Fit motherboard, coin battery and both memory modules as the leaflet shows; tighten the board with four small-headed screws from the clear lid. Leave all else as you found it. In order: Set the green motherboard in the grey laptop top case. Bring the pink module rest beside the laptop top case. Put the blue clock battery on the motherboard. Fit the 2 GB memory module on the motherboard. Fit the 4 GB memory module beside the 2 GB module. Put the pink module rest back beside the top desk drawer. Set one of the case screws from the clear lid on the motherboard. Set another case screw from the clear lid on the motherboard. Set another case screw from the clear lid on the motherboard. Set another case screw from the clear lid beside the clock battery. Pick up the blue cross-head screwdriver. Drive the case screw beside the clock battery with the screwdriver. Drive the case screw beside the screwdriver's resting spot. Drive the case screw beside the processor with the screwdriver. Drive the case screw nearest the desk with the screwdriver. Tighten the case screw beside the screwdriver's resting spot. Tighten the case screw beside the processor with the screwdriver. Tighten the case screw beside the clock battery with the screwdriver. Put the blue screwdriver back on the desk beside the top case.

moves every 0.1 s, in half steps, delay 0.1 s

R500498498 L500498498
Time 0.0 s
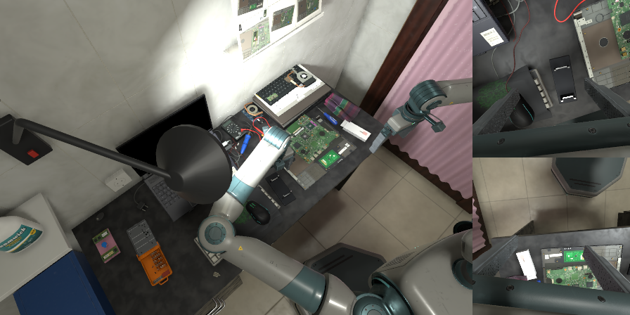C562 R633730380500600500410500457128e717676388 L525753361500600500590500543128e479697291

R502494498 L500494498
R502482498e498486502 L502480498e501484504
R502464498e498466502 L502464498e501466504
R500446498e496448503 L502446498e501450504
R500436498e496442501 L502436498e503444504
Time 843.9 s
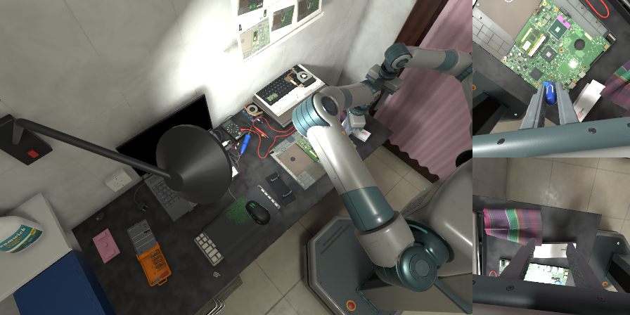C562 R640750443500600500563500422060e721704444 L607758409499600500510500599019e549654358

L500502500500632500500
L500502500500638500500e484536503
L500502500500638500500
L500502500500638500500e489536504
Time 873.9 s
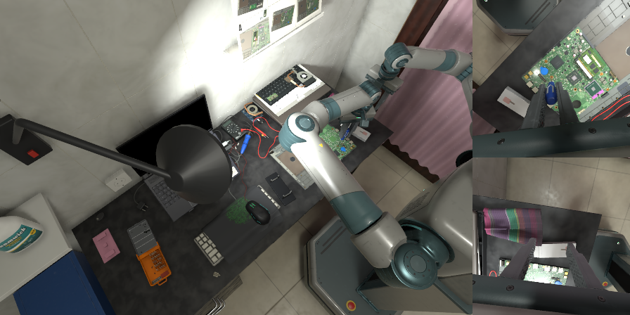C562 R639750443500600500563500422060e721704444 L607758408500600500400500503019e540675359

L498508498500600498500
L498508498500554498500
hold
hold
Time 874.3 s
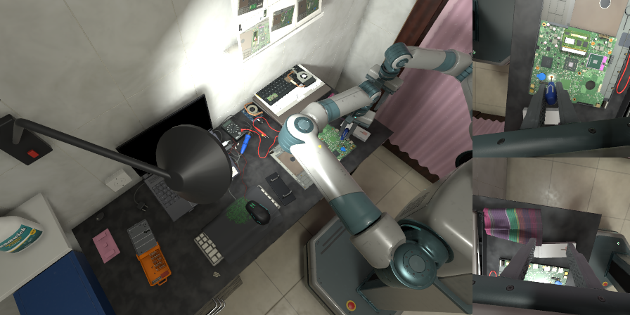C562 R640750443500600500563500422060e721705444 L607758408500600499415500553019e540676359

hold
R495500495495500505500 L499500496
R486500490488500512500 L499490496
R475498482480500526500 L499484496
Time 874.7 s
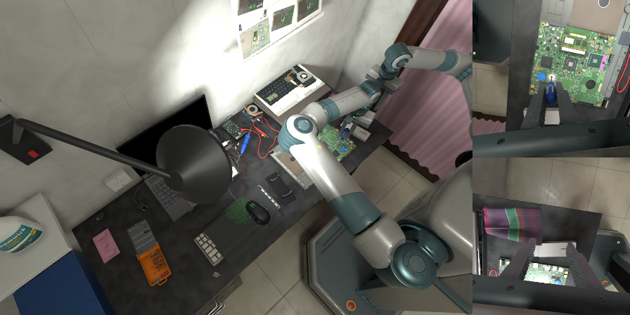C562 R639750443499600498563500422060e721705444 L607758408500600500416500554019e540676359

R465496474472500537495 L500480498500498500500
R460496468465500545500 L500478498500484500500
R456494469462500549500 L498478498500466500500
R454494469460500550500 L494480501500442500500e500482498
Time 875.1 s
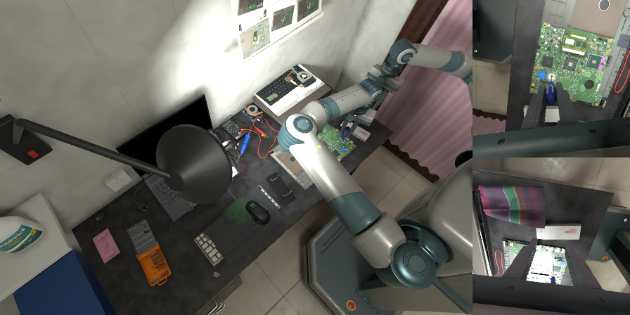C562 R633750439477595481563500423055e729706441 L607755408500600499413500549019e539675358

R452492470460500551496 L492486499500424500500e500482498
R452490470458500552500 L492488499500412502500e500484498
R456488471460502551500 L494490499500408502500e502484498
R457486473460502551500 L494490499500406502500
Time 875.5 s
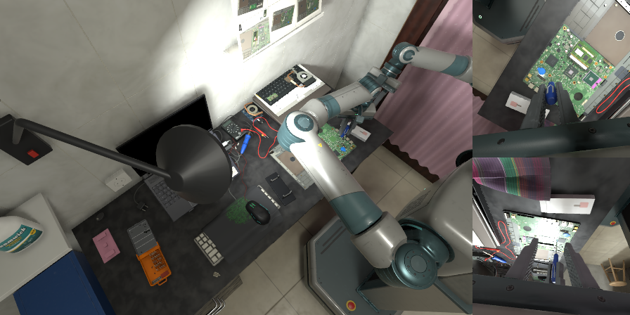C562 R624749433450576458564500423051e737709436 L606753408500600499400500504019e539672358

R459486473460502550493 L492490499500406500500
R459484475460500550500 L492490499502404500500
R459484475460500550500 L492490499502404500500e502480498
R461484476460500550500 L494490499500404500500
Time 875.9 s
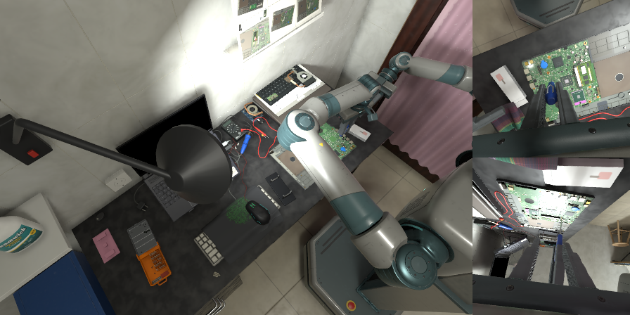C562 R617747429431545443564500423044e741717432 L604751409500600500415500447019e538669357

R466484479463502545500 L492490499500404500500
R475488484472502537500 L492490501500404500500
R482490487480502526500 L492490499500406500500e506480499
R490494491488500514500 L492490499500406500500
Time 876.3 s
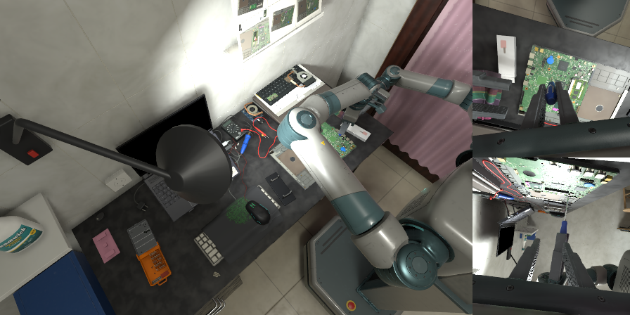C562 R611745426423513437563500423044e738731427 L603750409500600500460500409019e538665356

L494490499500404502500
L494490499500404500500
L492490499500404500500e508478499
L492490499500404500500e508478499
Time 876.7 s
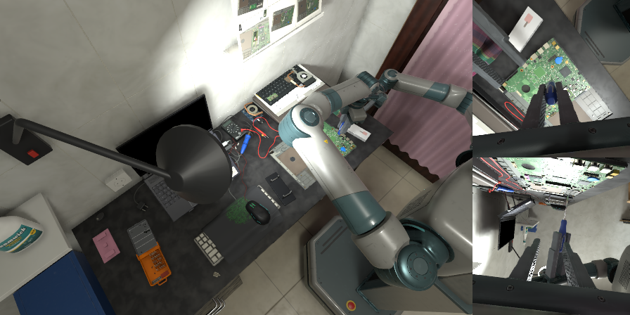C562 R611744426423507437563500423044e737735426 L602749410500600500518500402019e539661355

L492488499500404500500e510474498
L494488499500406500500e508476497
L492490499500406500500e508476497
L492490499500404500500e510478498
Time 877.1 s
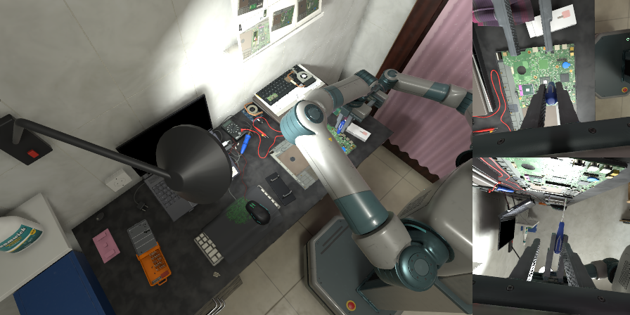C562 R611744425423507437563500423044e737735426 L601747410500600500570500429019e540656354

L492490501500404500500e510478498
L494490499500404500500e512476498
L492488501500404500500e514474498
L492490499500404500500
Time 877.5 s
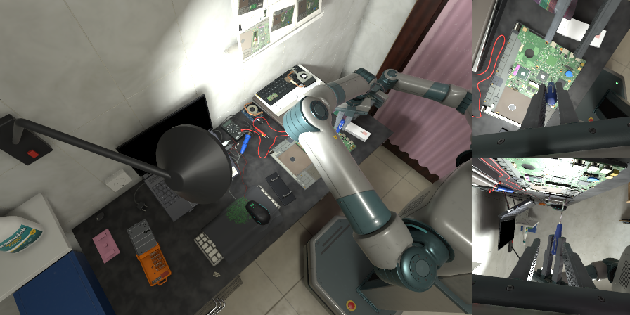C562 R611744426423507437563500423044e736735426 L599746411500600500598500481019e542651354

L492488499500406500500
L494490499500406500500
L492490499500404502500e520468497
L492490499500404502500e522466496
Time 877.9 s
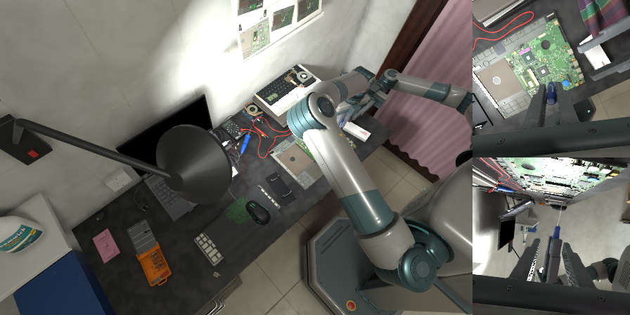C562 R611744425423507437563500423044e736735426 L598744411500600500592500540019e543646353

L492490499502404500500e522466496
L494490499502406500500
L492490499500406500500
L494490499500404500500
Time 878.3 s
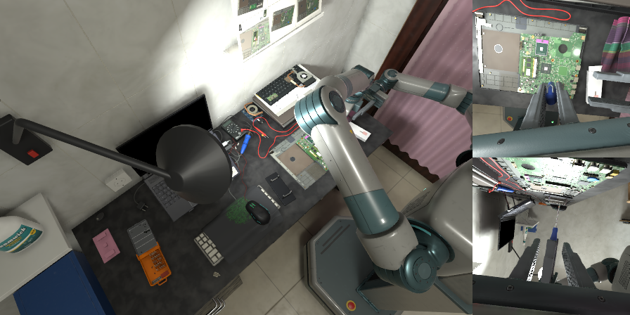C562 R611744425423507437563500423044e736735426 L596743411500600500553500585019e547640351

L492488499500404500500e528470497
L494488499502406500500e532466495
L492488499500412500500e530470497
L494492499500430500500
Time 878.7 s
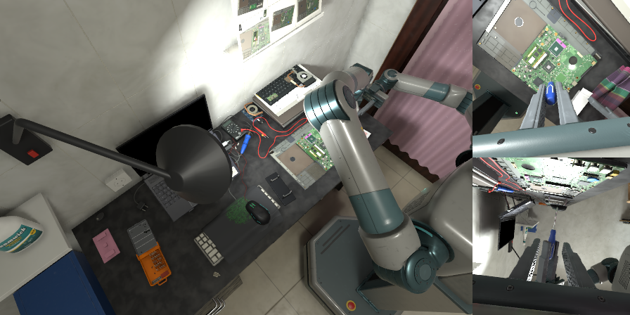C562 R611744425423507437564500423044e736735426 L595741412500600500497500600019e552634350

L496494499500450500500
L496496499502472502500
hold
L500498498500496500500
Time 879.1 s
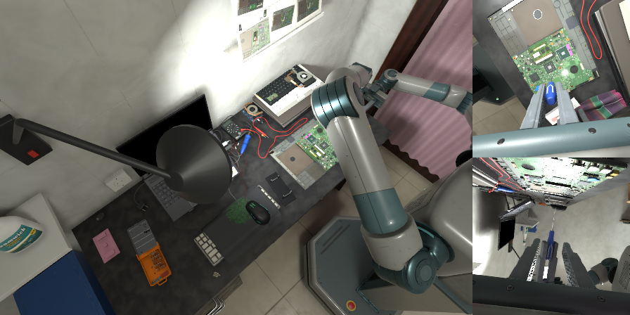C562 R611744426423507437563500423044e736735426 L594740412500600500468500595019e555630349

hold
hold
R492498491
R485498484
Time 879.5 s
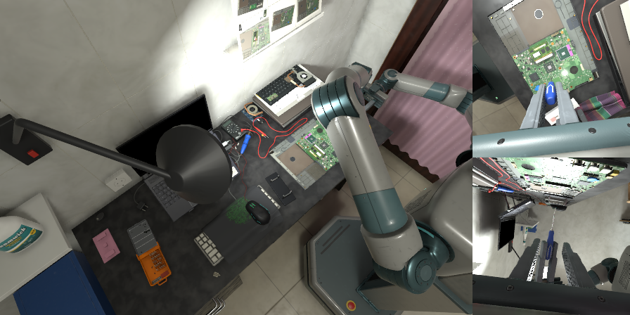C562 R611744426423507437563500423044e736735426 L594740412500600500467500594019e555630350

R471500474
R460500466 L499498496
R450502458
R448502454
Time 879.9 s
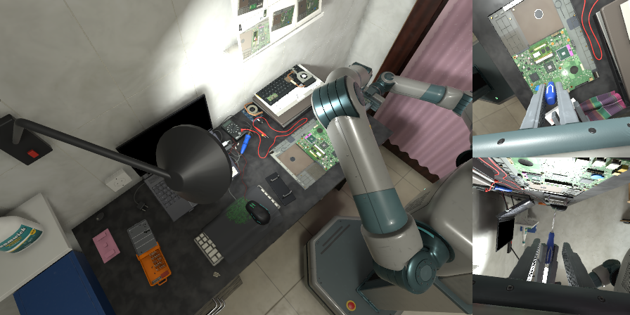C562 R605745421423507437564500423044e734737426 L594740412500600500467500594019e555630350

R448504454
R452502457
R462502466e474514504
R474500476e483508505
